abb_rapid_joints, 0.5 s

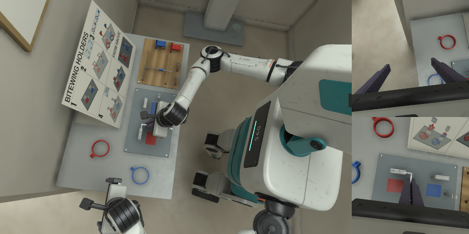R joints 67 10 -73 97 -131 99 65, 489 18 44, 34 3 -94, 19 -98 4, 3. L joints 63 58 -47 106 -115 100 49, 524 343 134, 34 7 -94, 21 -98 0, 128. Torso joints 363. Base. Camera 406 229 960, -2 -30 -95, -94 -32 11
T_ROB_R: MoveAbsJ [67.0,10.1,-72.8,97.4,-131.4,98.8,65.4], vmax, fine, tool0;
T_ROB_R: g_MoveTo 2.9;
T_ROB_L: MoveAbsJ [63.4,57.5,-47.4,106.4,-115.1,99.7,49.2], vmax, fine, tool0;
T_ROB_L: g_MoveTo 128.0;
Set_torso [363.3];
Set_base [0.0,0.0,0.0];

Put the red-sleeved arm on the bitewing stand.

T_ROB_R: MoveAbsJ [66.9,10.1,-72.8,97.5,-130.9,98.8,65.1], vmax, fine, tool0;
T_ROB_R: g_MoveTo 18.3;
Set_base [-0.2,0.0,0.0];
